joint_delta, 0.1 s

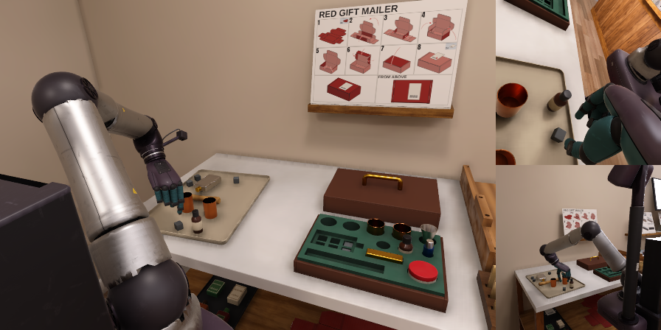R joints -64 41 -37 81 4 97 146, 412 231 79, 0 0 -100, -49 -87 0, 19, tips 15 23 124, 15 71 126, 6 43 74, -10 40 66, -21 39 59. Torso joints 569. Base. Camera -203 -313 521, 82 42 -39, 42 -90 -7

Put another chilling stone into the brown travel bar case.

R503519507511512472504501t500499501i500500500m500500500r500500500l500500500 B500500500
